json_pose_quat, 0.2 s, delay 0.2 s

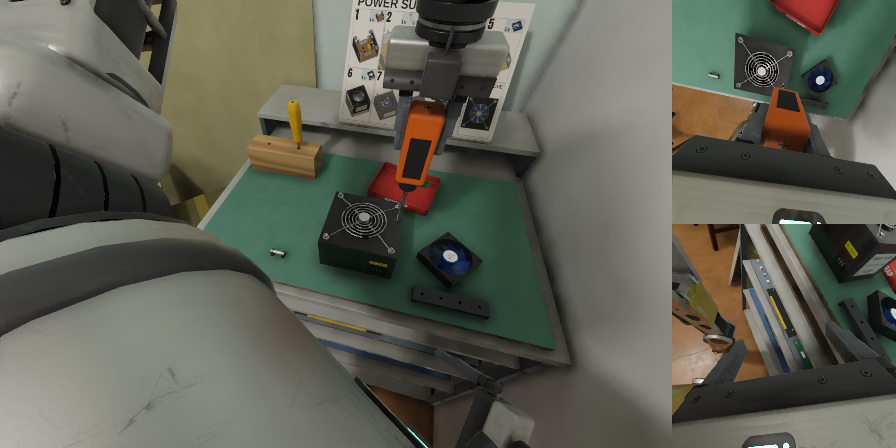R 231 -13 29, 16 76 -63, 86 21 47, 110. L 396 187 301, 1 -1 -100, 50 -87 1, 42. Base. Head 44 51. Camera 95 53 507, 45 44 -78, 69 -72 0
{"right": {"position": [0.231, -0.013, 0.029], "rotation": [0.150, -0.484, -0.762, -0.402], "gripper": 0.110}, "left": {"position": [0.396, 0.187, 0.301], "rotation": [0.006, 0.966, 0.257, 0.002], "gripper": 0.042}, "base": [0.000, 0.000, 0.000], "head": [0.766, 0.889]}

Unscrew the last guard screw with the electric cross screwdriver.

{"left": {"position": [0.362, 0.168, 0.288], "rotation": [0.007, 0.966, 0.258, -0.001], "gripper": 0.032}, "head": [0.764, 0.888]}
